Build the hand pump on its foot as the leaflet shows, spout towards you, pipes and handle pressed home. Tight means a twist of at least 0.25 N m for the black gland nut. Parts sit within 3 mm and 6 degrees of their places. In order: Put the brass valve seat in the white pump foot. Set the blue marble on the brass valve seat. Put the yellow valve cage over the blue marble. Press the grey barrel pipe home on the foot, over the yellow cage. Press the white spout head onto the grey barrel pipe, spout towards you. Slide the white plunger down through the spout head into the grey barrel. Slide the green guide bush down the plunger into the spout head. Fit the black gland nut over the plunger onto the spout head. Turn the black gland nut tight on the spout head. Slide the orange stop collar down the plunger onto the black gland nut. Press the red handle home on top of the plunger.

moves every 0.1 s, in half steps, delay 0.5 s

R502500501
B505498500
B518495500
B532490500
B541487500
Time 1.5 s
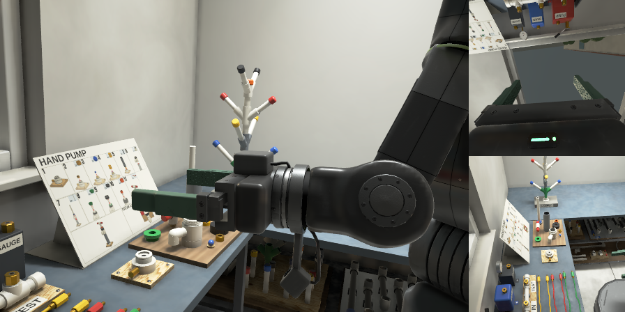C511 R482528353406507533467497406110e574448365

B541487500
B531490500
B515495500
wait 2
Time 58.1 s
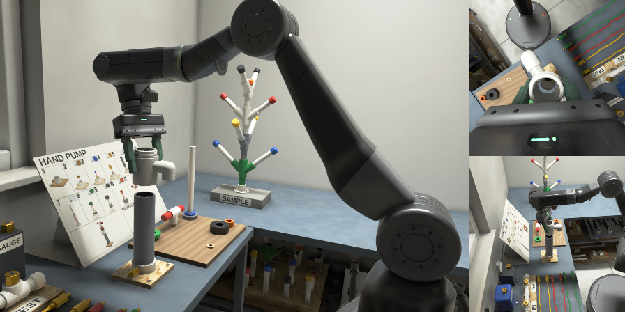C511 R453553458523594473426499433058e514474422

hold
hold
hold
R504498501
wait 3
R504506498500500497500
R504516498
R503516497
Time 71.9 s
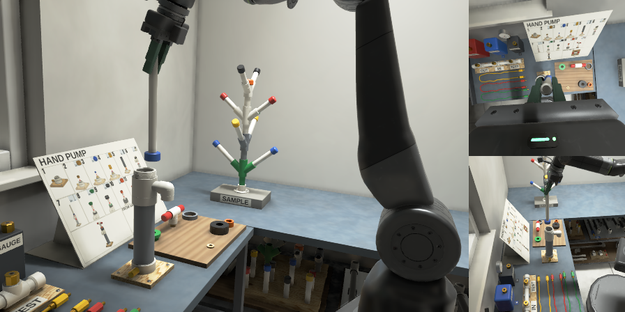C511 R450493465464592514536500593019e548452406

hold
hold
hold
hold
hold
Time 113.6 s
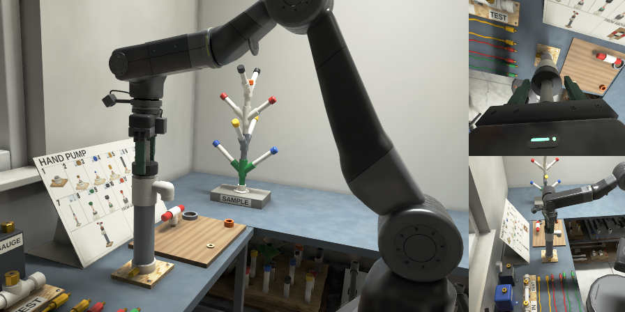C511 R451551459499600500472499596070e527462413

R503498500500392500500
R503498500502392501500
R503498500502392501500
R503498500500392500500
R503498500500392500500
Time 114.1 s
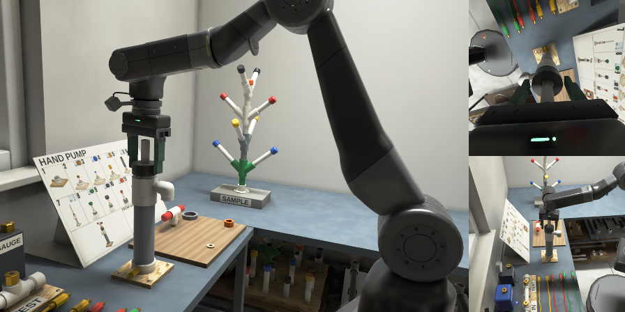C511 R451551459499600500407499536070e527462413

R503498500500416500500
R503498500500460500500
hold
hold
R501498498502500501460
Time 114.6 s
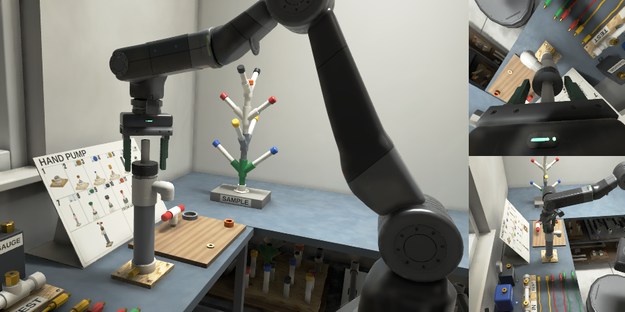C511 R452551459499600500428499431070e527462413

R501498498502500501460
R504498498500500500460
hold
R503498500
R503498500500500500460
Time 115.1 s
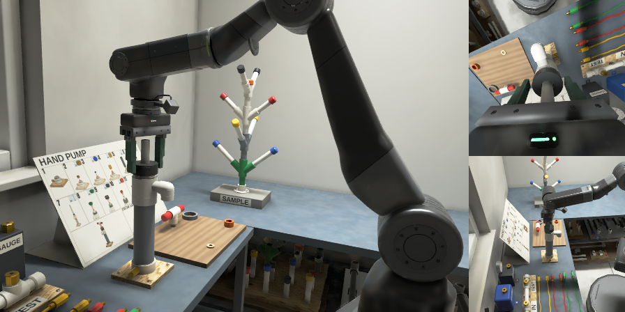C511 R451551459499600500441500419070e527462413

R503498500500500500490
R503498500500500500490
R503498500500524500490
R503498500500568500500
R504498501500598500500
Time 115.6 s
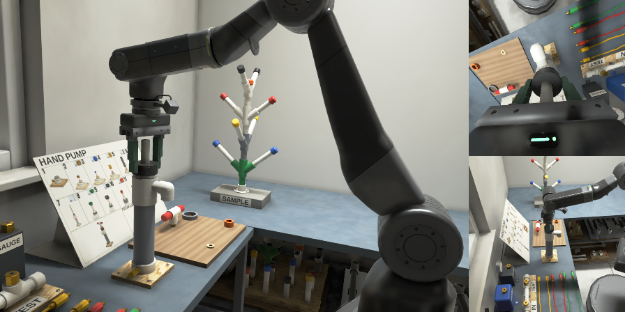C511 R451551459499600500441500419058e527462413

R504498501500608500500
R504498501499610502500
R504498501499608502500
R504498501499608502500
R504498501499608502500
R504498501499608502500
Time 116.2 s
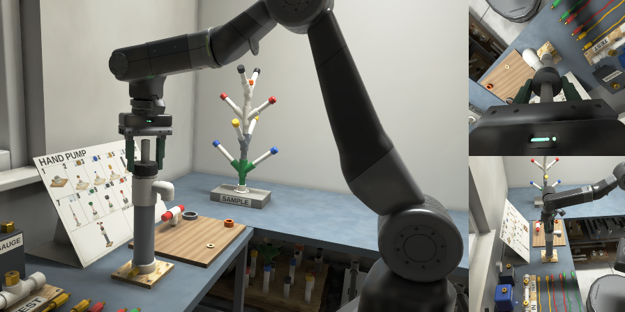C511 R451551459499600501404500471058e527462413

R506498502499610502500
R507498501500610503500
R507498501502608501500
R507498501500608500500
R507498501500608500500
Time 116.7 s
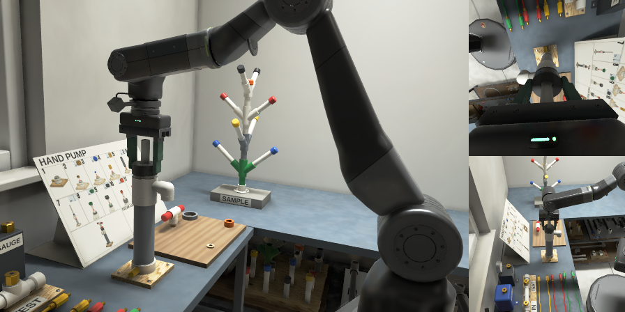C511 R451551459500600500425500567058e526463413

R507498501500608500500
R508498499500608500500
R507498498500608500500
R507498498499610502500
R507498498499610502500
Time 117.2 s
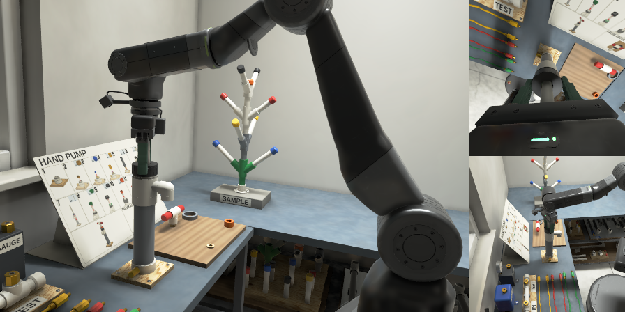C511 R451551459499600500519500598058e526463413

R507498498499608502500
R507498498499608502500
R505498497499608502500
R504498498500608503500
R504498498500608503500
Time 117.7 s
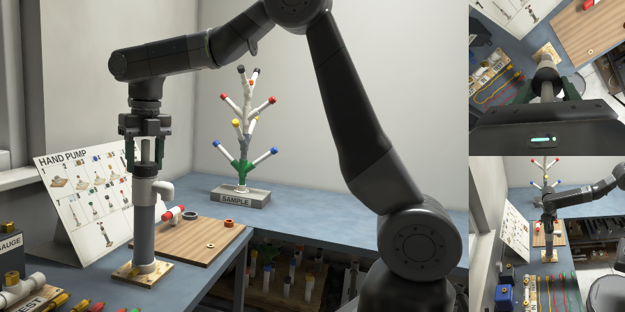C511 R451551459500600501594500534058e526463413

R504498498500608503500
R504498498500608503500
R504498498500608503500
R503498500500610503500
R503498500502584501500
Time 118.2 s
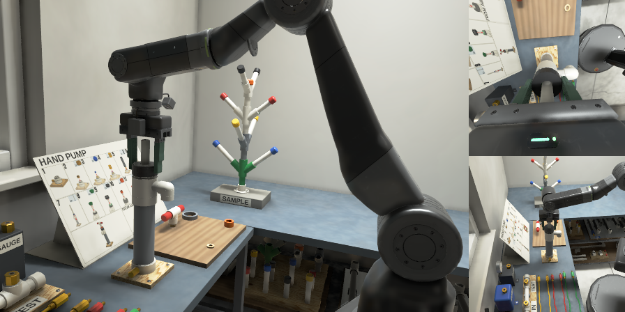C511 R451552459500600500578500438058e526463413

R503498500502540501500
hold
hold
R503498500502500501512
hold
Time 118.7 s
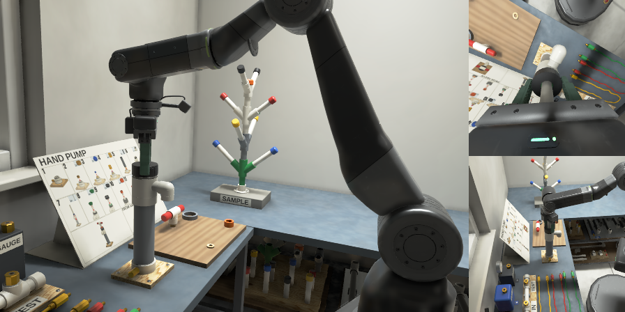C511 R452552459500600500499500400058e526463413

hold
hold
hold
hold
R503498500500494500500
R503498500500460500500
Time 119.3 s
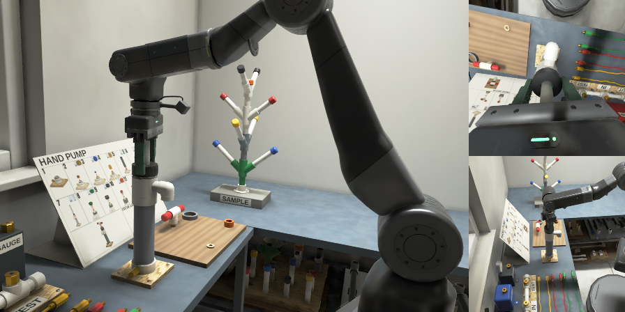C511 R452552459499600500489500401070e526463413

R503498500500422500500
R503498500500406500500
R501498498500404500500
R501500498500404500500
R503500500502404501500
R503498500502404501500
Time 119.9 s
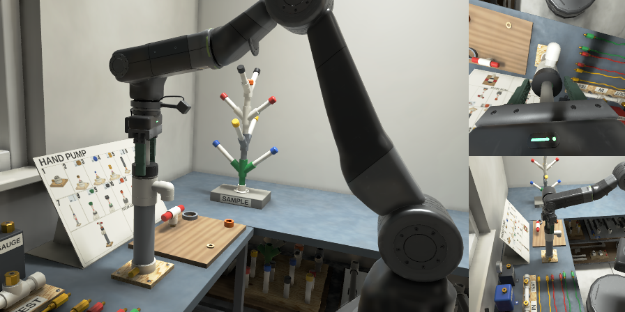C511 R452552459499600500520501402070e527463413

R503496500500404500500
R503498500501404498500
R503500500501410498500
R503498500500444500500
hold
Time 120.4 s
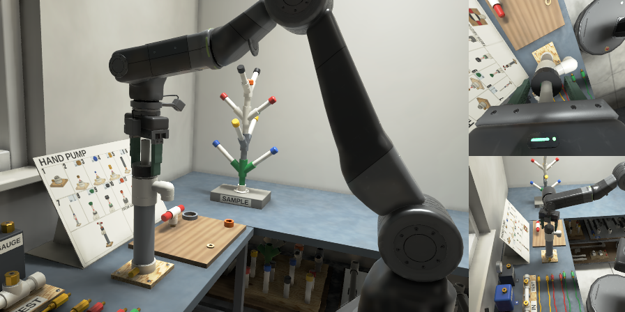C511 R452552459499600501585501448070e527462413

R503498500500498500500
R503498500500500500460
R503498500500500500460
R503498500500500500460
hold
